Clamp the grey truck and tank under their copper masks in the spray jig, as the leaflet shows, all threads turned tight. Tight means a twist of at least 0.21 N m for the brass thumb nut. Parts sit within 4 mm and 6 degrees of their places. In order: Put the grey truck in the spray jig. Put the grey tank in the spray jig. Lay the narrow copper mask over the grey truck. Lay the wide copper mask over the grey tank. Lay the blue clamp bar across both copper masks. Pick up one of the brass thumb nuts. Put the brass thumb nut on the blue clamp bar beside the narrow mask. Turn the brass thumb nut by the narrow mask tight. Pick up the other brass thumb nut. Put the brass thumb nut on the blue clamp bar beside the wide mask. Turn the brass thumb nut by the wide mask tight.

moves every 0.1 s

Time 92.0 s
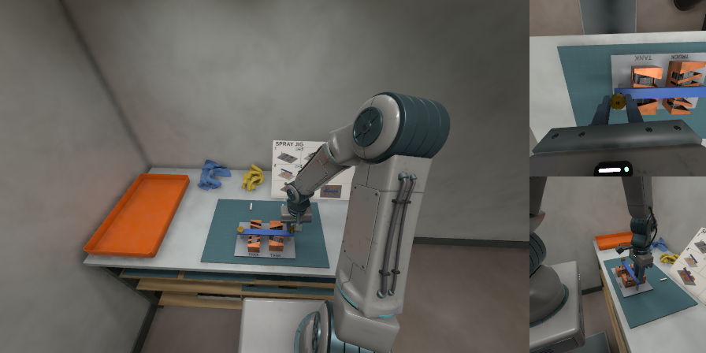C544 R527671355500600501400500494027e548537314

R494505504500486500500
R498507501501495501500
R499505500500499501500
R500501500500500500500
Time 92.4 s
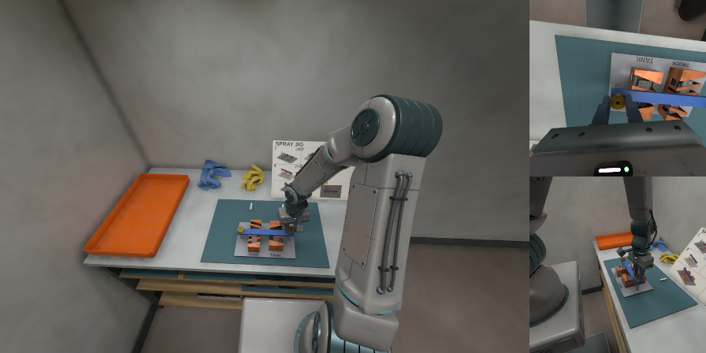C544 R526674356499600501401499485027e549539317

hold
hold
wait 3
R500503500
R500506500
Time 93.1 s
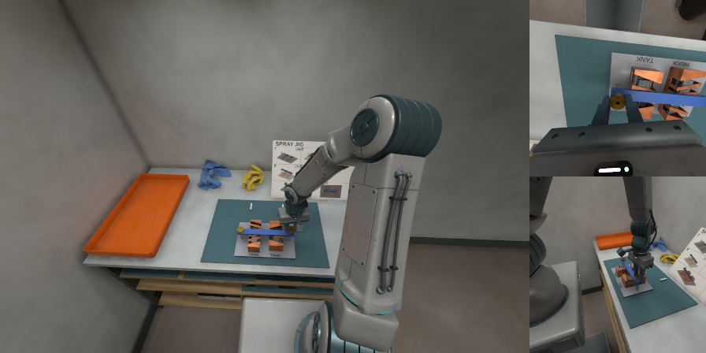C544 R526674356500600501401500485027e549539317

R500507500
R500507500
R500506499
R500505500
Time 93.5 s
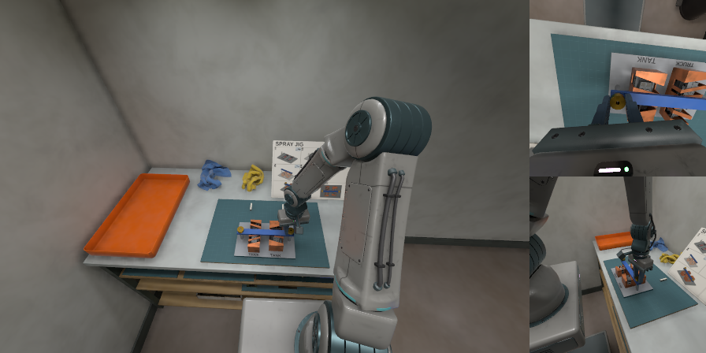C544 R526677356500600501401500485027e548541320

R500503500
hold
hold
R500502500500514500500
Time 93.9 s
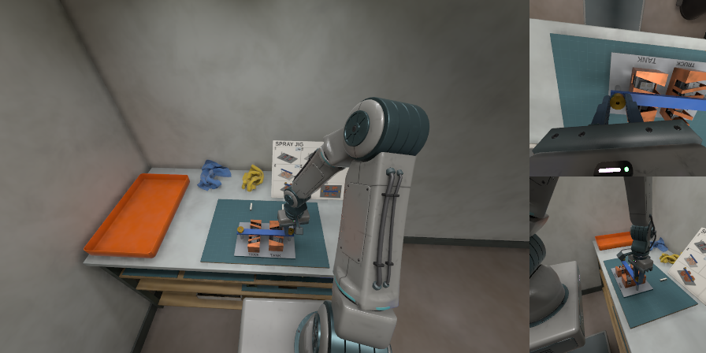C544 R526678356500600501401500488027e547541320

R500501500500529500500
R500501500500542500500
R500502500500551500500
R500502500500556500500
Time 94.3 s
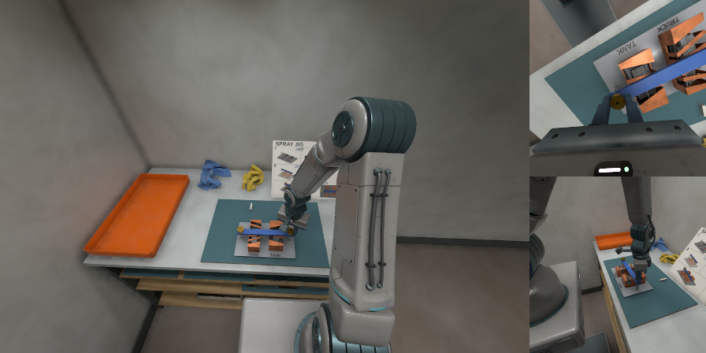C544 R526678356500600501409499542027e542540319

R500501500500557500500
R500501500500556500500e479499499
R500502500500556500500
R500502500500556500500
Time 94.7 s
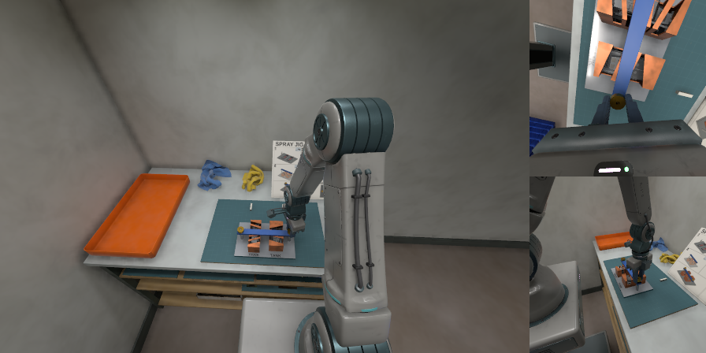C544 R526678356500600501471499596027e534540319

R500502500500556500500
R500502500500556500500
R500501500500556500500
R500501500500557500500e480503498
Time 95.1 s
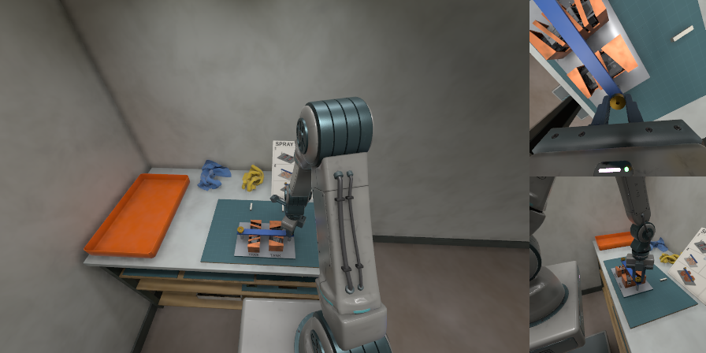C544 R526678356500600501561499580027e526540317

R500501500500557500500
R500501500500556500500
R500501500500556500500
R500502500500556500500e479505498
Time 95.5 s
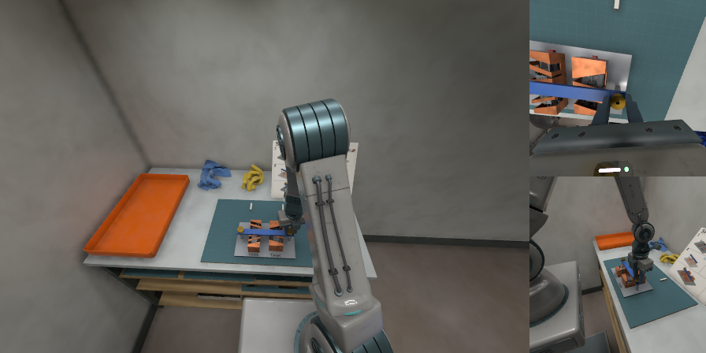C544 R526678356500600501598500518027e518541316

R500502500500556500500
R500501500500556500500
R500501500500556500500
R500501500500556500500e477507498
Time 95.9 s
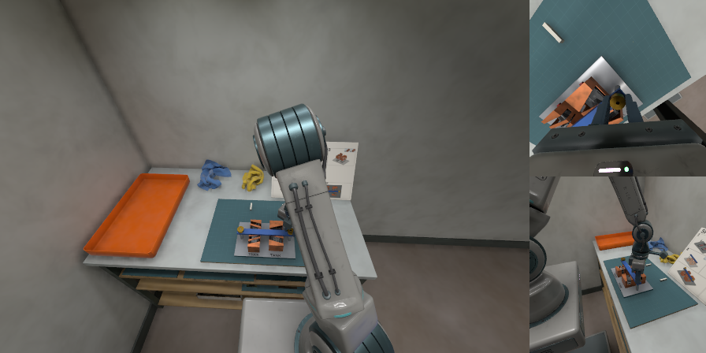C544 R526677356500600500572500431027e509543315

R500501500500556500500
R500501500500555500500
R500501500500555500500
R500501500500556500500e475512497
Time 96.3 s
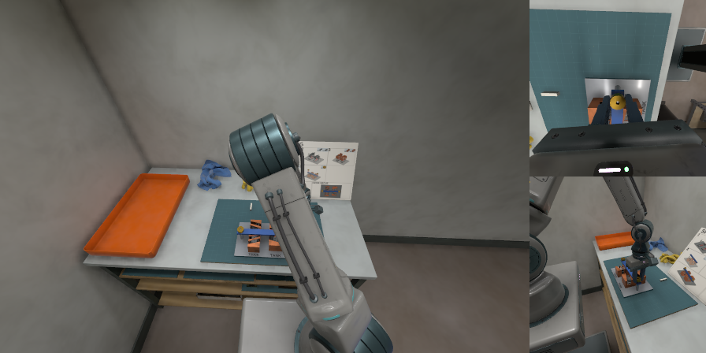C544 R526678356499600500497500400027e500546314

R500501500500556500500
R500501500500555500500
R500501500500555500500
R500501500500556500500
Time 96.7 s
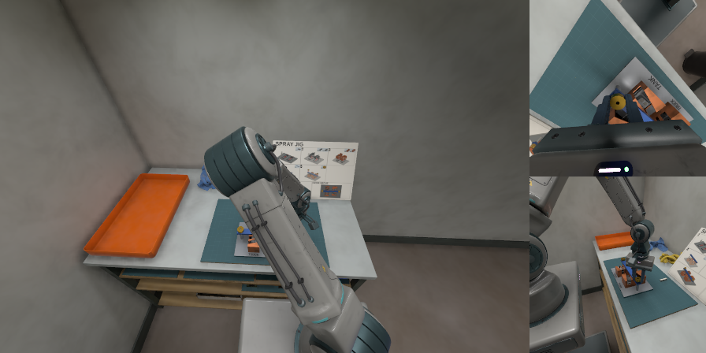C544 R526678356499600501423500436027e490551312

R500501500500556500500e478516498
R500501500500556500500
R500501500500554500500
R500501500500546500500
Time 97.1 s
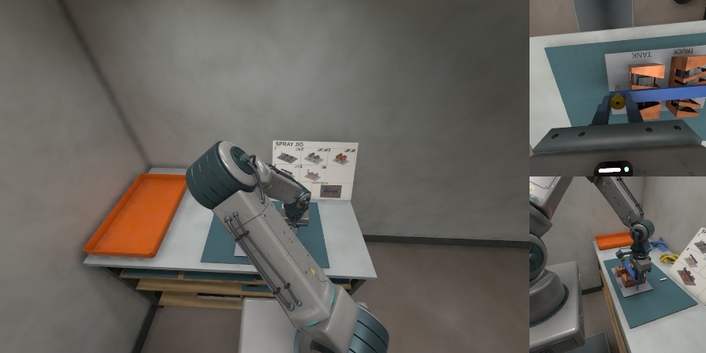C544 R526678356499600501401499512027e482558311

R500501500500535500500
R500501500500520500500e492509500
hold
hold
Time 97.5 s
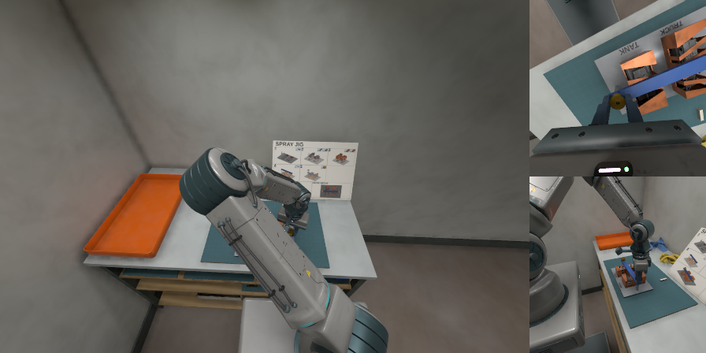C544 R526678356500600501407499536027e478561310

R500501500500500500510
R500501500500500500508
hold
hold
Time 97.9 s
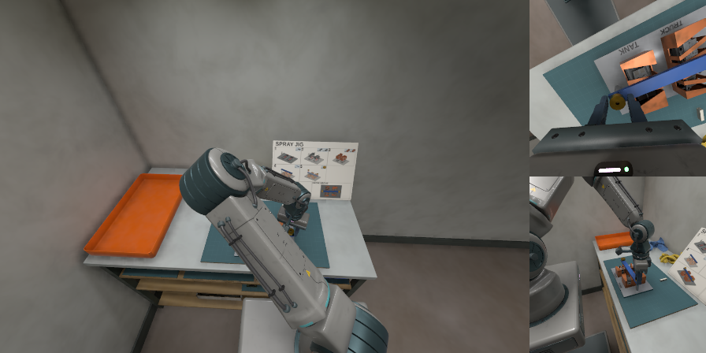C544 R526678356500600501407499537035e478561310

R501500500500497500500
R500500500500485500500
R500499500500471500500
R500499500500458500500
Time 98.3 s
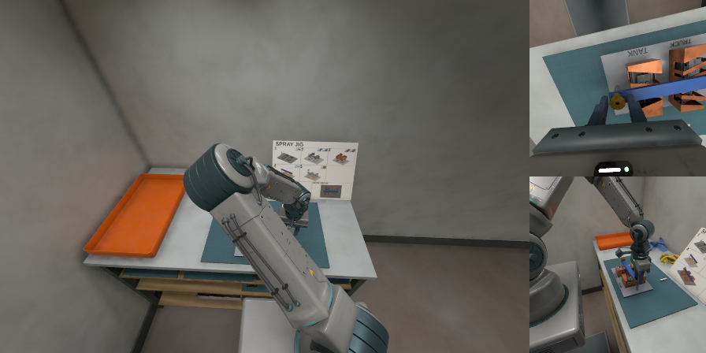C544 R526678356500600501400500507035e481559311

R501499500500449500500
R500500500500444500500e517487502
R500500500500443500500
R500500500500443500500
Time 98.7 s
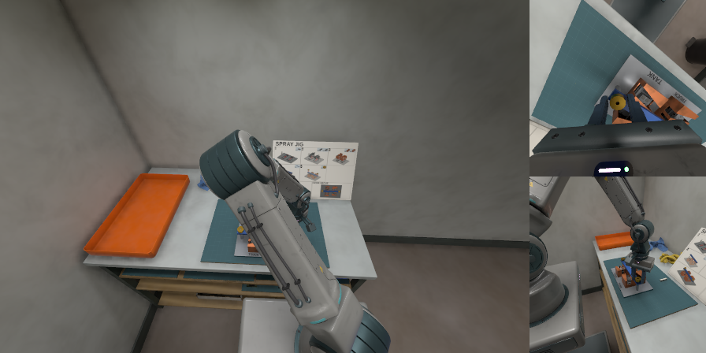C544 R526678356500600501421500438035e488553312

R500499500500444500500
R501500500500444500500
R500500500500443500500e520490503
R500500500500443500500
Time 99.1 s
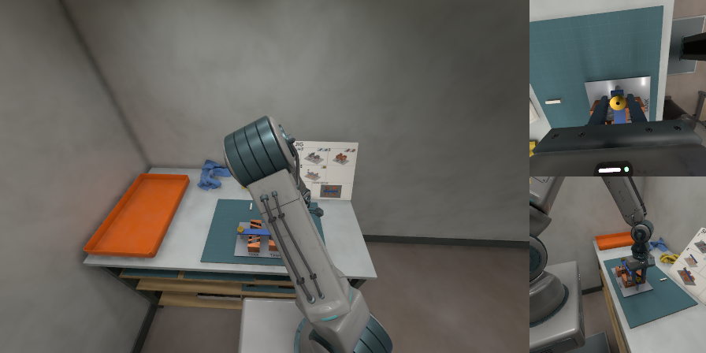C544 R526678356500600501506501400035e498547313

R500500500500444500500
R500500499500444500500
R500499500500443500500
R500499500500443500500
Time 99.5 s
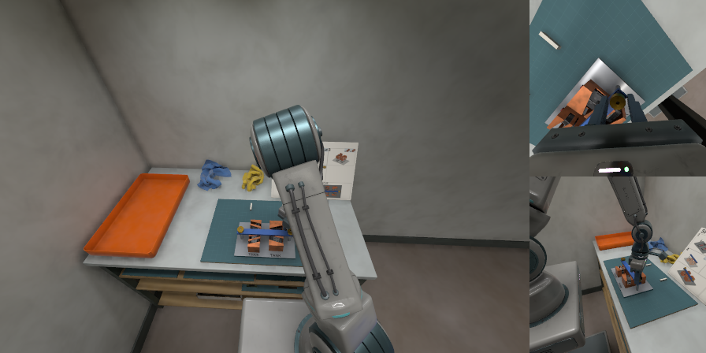C544 R526678356500600501579501439035e508543315

R500500500500444500500
R500500500500444500500e518496503
R500500499500444500500
R500500500500444500500
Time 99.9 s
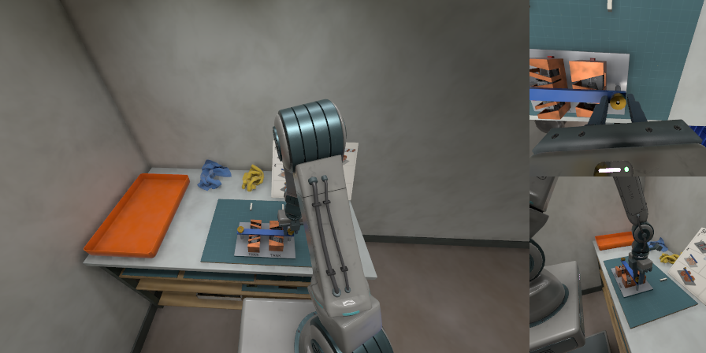C544 R526678356500600501598500520035e517541316

R501500500500444500500
R501500500500444500500
R500500500500444500500
R500500500500444500500
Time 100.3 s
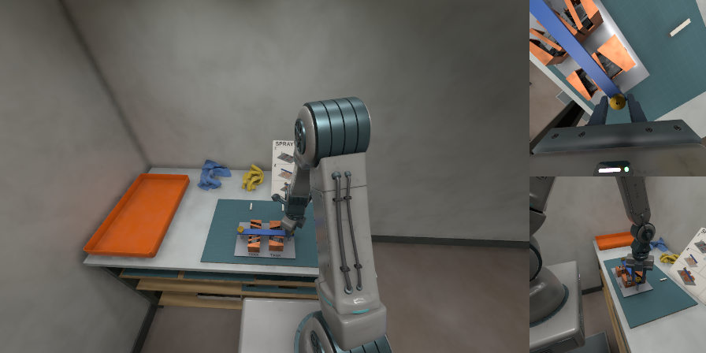C544 R526678356500600501558500581035e526540317

R500500500500444500500
R500500500500444500500e514500502
R500500500500444500500
R500500500500444500500
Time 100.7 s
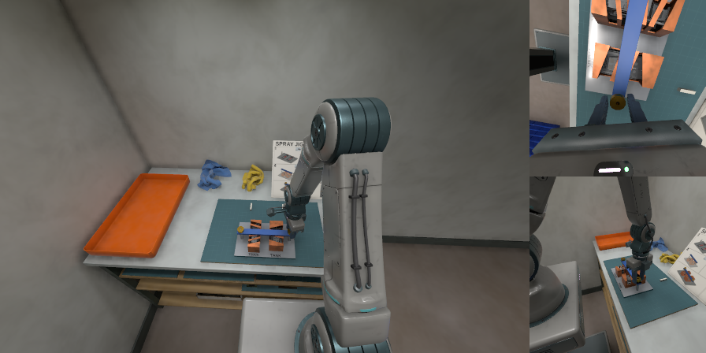C544 R526678356500600501467499594035e533540318

R500500500500444500500
R500500500500448500500
R500500500500455500500
R500500500500468500500
